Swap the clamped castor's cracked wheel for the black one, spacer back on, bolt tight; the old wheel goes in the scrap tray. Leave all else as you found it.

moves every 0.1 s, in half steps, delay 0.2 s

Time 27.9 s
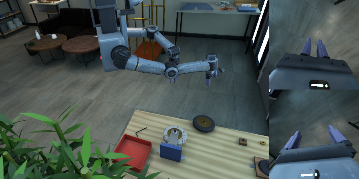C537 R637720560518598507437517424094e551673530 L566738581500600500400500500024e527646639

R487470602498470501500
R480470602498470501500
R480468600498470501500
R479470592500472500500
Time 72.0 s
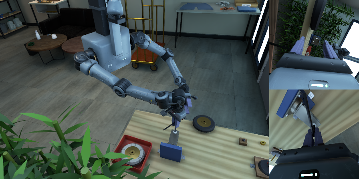C537 R547713439500600500442500581011e471671482 L585743500497510401510401490064e558698631

L552514485491500492500
L532508488494500495500
L513506494499500496500
L504502499
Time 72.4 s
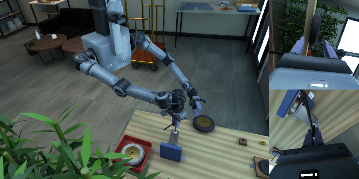C537 R547713439500600500442500581011e471671482 L601747497497501400502400499064e558702617

hold
hold
hold
L498500488
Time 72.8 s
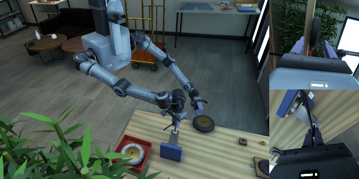C537 R547713439500600500442500581011e471671482 L603747496497500400500400500064e559702614

L498500473
L500500458
L500498452
L499498454
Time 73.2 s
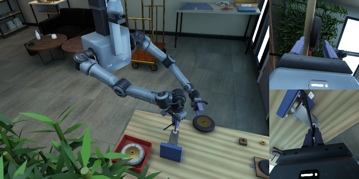C537 R547713439500600500442500581011e471671482 L603748492497500400500400500064e558702612

L499500463
L500502473
L501502481
hold
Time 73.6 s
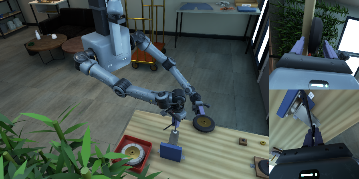C537 R547713439500600500442500581011e471671482 L603748483497500400500400500064e558702602

hold
L500500500500500500460
L500500500498500501460
L500498500498500501460
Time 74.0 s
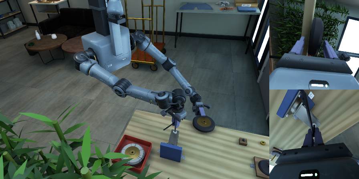C537 R547713439500600500442500581011e471671482 L603748481497500400500400500064e558702600

L500500500
hold
L500500500502500499460
L500500500500500500460
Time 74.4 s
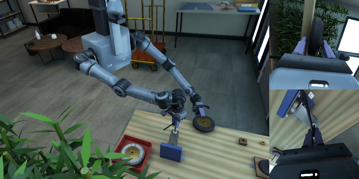C537 R547713439500600500442500581011e471671482 L603748481497500400500400500047e557703599

hold
hold
hold
hold
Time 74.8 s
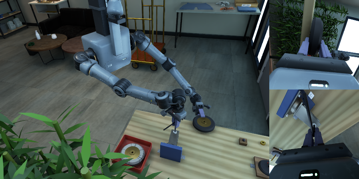C537 R547713439500600500442500581011e471671482 L603747481497499400500400501036e557703599

hold
L500498500
L498494499
L490484495
L480474489500500500500
L470464478498498499500
L457458469496498499500
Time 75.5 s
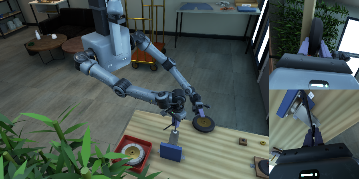C537 R547713439500600500442500581011e471671482 L601747481497501400500400499036e558702601

L440460461494498502500
L431464458496498501500
L426468455496498499500e493508498
L431474456e491510490
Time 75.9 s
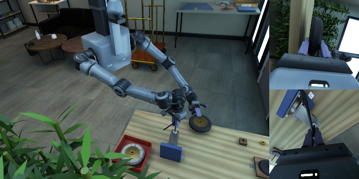C537 R547713439500600500442500581011e471671482 L592740475499501400500400499036e558703605

L436482461
L446488466498500501500
L462492476
L480494487
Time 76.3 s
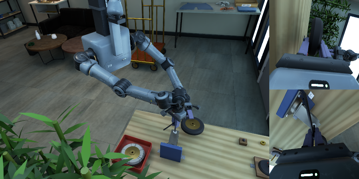C537 R547713439500600500442500581011e471672482 L577735466501501400500400499036e556705604

L492496494496500499500
hold
hold
hold
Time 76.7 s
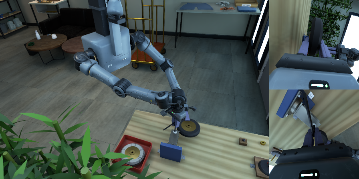C537 R547713439500600500442500581011e471672482 L571734462501501400500400499036e554707602

hold
hold
hold
L502494499
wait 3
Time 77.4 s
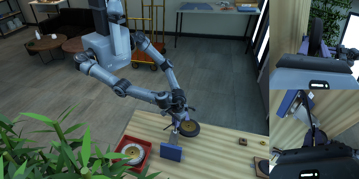C537 R547713439500600500442500581011e471672482 L571734462501500400500400500036e554707602

L494498495
L487500491
L476500484
L466500479
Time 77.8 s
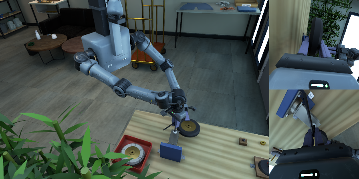C537 R547713439500600500442500581011e471672482 L570734462501500400500400500036e554707602

L457498473
L451498469
L451498469496500499500
L452498471
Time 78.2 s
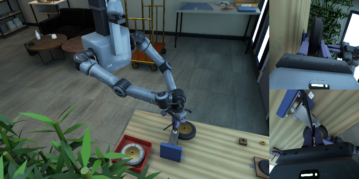C537 R547713439500600500442500581011e471672482 L562734457501500400500400500036e551709599

L457496473
L462496476
L469496480
L477498486
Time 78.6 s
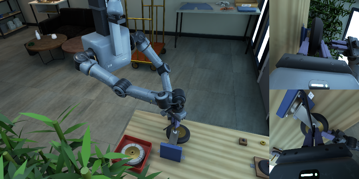C537 R547713439500600500442500581011e471672482 L552734451501500400500400500036e547712594

L484496490
L491496492
L496496495
hold
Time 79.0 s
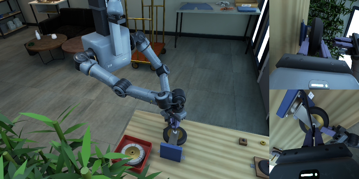C537 R547713439500600500442500581011e471672482 L547735448501500400500400500036e544713591

hold
L501498502
R500502500
L502498501
R502502499 L502498499
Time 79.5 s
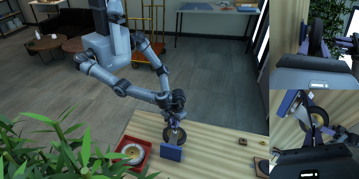C537 R547713439500600500442500581011e471672482 L547735448501500400500400500036e544713590

R502504499 L502498499
R502506499
R500508500
R500508500 L500498500
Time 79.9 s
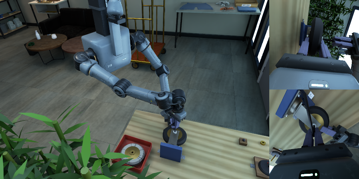C537 R547714439500600500442500581011e471672482 L547735448501499400500400501036e544713591

hold
hold
hold
R502508499
R502518499500498500500
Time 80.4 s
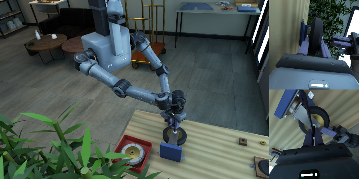C537 R547716439500600500442500581011e471672482 L547735448501499400500400501036e544713591

R500528500500496500500
R500534500
R500532500500498500500
R499524498
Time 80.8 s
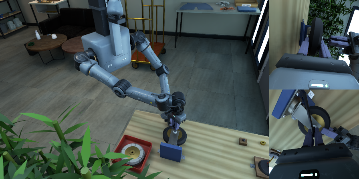C537 R547719439500600500440500580011e471673482 L547735448501499400500400501036e544713591

R499516498
R500510500
hold
hold
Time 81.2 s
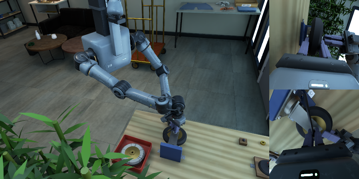C537 R547725438500600500440501580011e470675482 L547735448501499400500400501036e544713591

R500502500500498500513 L500500500500500500524
R500498500 L500502500
R500488500 L499502504500500500500
R501478502 L500502513
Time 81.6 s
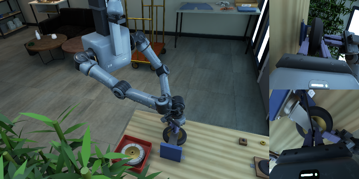C537 R547725439500600499439501580011e470675482 L547735448501500400500400500036e544713591

R511468509 L499502525
R524470518502500499480 L501502537
R537486520498500492500 L501500546
R544492516495500485500 L499500546
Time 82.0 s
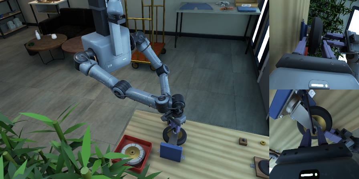C537 R548721439501600499439501579024e471673482 L547735450501499400500400501059e545713593

R528498510497500489500 L497500530e520488523
Le527478500
Le528476489
Le528476488
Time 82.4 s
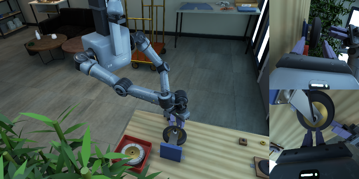C537 R555719443508600498439506579008e473671484 L546735460501500400500400500060e548712602

R501500496499500496500 L497500505500498500468e519482494
R506502479497498489500 L489496520500494500500e502498514
R505502461494496485500 L477490528500488500500
R485502444495494491500 L465486521500480500500
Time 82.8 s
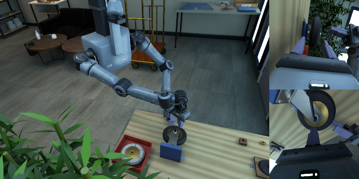C537 R556719442509600497439508579000e472672484 L547735460502500400500400500060e553708600

R463500440497492497500 L455480509500476500500
R439500458498490499500 L448476495500472500500
R428502488500490500500 L448474486500470500500
R428504526500492500500 L450476479500470500500
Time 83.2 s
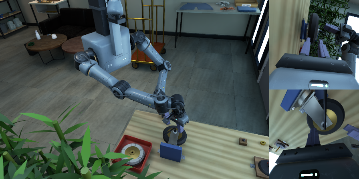C537 R553719431516598494437515576000e468674479 L540732464515500401500400500028e548712603

R445502552498492501500 L454476472500470500500
R473502569499492502500 L459476466500470500500
R505502574499492502500 L463476461500470500500
R540500565499492502500 L467474453500470500500
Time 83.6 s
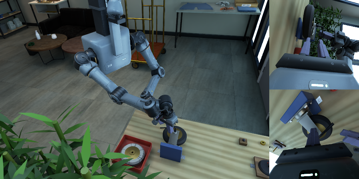C537 R539720435517598494432516571000e464691488 L529726460536500407500400500028e533720593

R563500544499492502500 L472474450498472501500
R576498509498490501500 L481478451498476501500
R572498476500490500500 L488484460500480500500
R553498447500492500500 L492488473500486500500e468478449
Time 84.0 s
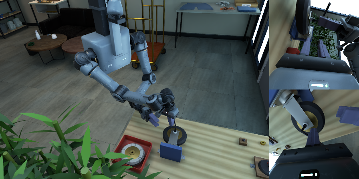C537 R543720447516598494428516568000e467692494 L522721451554500416500400500028e513722575

R525498430499492498500 L495492485500492500500e490484467
R490498424498492499500 Le498492486
R460500437498492499500
R437502465500492500500
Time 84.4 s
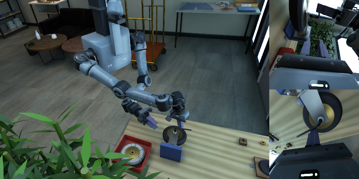C537 R556720438516599494423516562000e470673481 L519718444565499424500400501028e505717564

R428502496500490500500
R433500526498492501500
R447502553498492501500
R478504571499492502500
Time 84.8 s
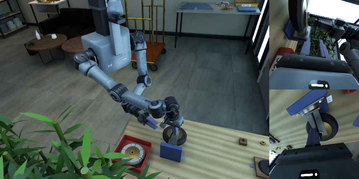C537 R544720430517598495419517556000e465680479 L519718443565500424500400501028e505717563

R510504574499492502500
R546500562499492502500
R568498538498492501500
R576498502500490500500
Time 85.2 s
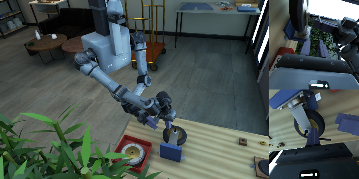C537 R539720443517598494416517551000e467691493 L519718444565500424500400500028e504717563

R569500471500490500500
R547500442500492500500
R517498426499492498500
R483498424498492499500
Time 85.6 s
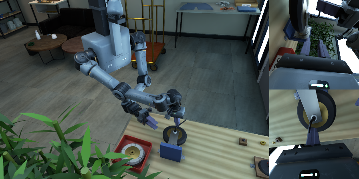C537 R552721447516599494412517545000e470678484 L519718444565500424500400501028e504717563

R457500440498492499500
R436500469499492498500
R427500501500492500500e474580512
R434500532498492501500e497588553
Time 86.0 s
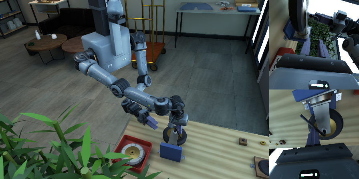C537 R553721432516599494410517540000e468668475 L519718444565500424500400501028e505717563

R452504556498492501500e516582587
R482506572499492502500e519562592
R514504575499492504500e516534566
R549500558499492502500
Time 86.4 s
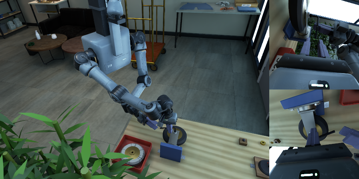C537 R538720436518598494407519533000e466686485 L519718443565500424500400501028e505717563

R570498533498490501500
R577496498500490500500
R567498467500492500500
R542500439500492500500
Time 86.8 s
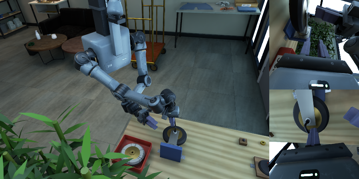C537 R547721448516598494405517527000e469686490 L519718444565500424500400501028e504717563

R513500425499492498500
R478498425498492499500
R452498443498492499500
R434500474499492498500
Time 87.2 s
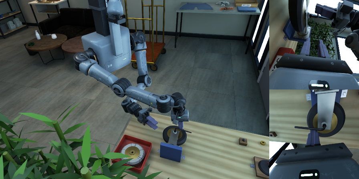C537 R556721437516599495404516521000e470666478 L519718444565500424500400501028e505717563

R429502507500490500500
R438500537498490501500e499578546
R457502559498492501500e524574589
R482506564499494502500e528556594
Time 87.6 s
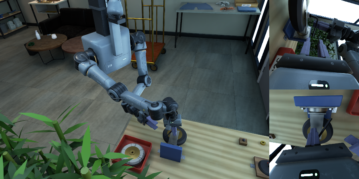C537 R543721431517598495403517514000e464674474 L519718443565500424500400501028e505717563

R500504554e519536570
R503500530501498502500
hold
hold
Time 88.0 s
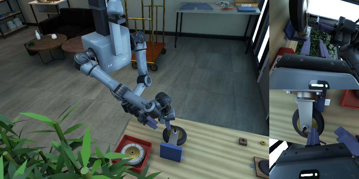C537 R538721442517598494402517509000e469687491 L519718444565500424500400500028e504717563

hold
L500500500
hold
R502500499
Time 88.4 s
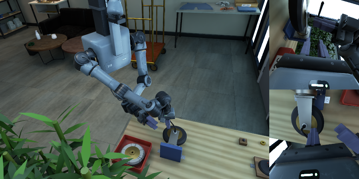C537 R538721444517598494402517509000e469688493 L519718444565500424500400501028e505717563

hold
L500502500
hold
hold
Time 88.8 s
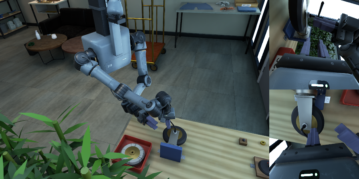C537 R538721444517598494402517509000e469688492 L519718444565500424500400501028e504717563

R507500508500498500500
R511500517
R510500514
hold
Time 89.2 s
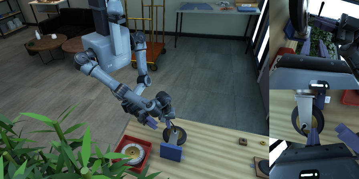C537 R538721444517598494402517508000e469688493 L519718444565500424500400501028e504717563

hold
hold
hold
hold
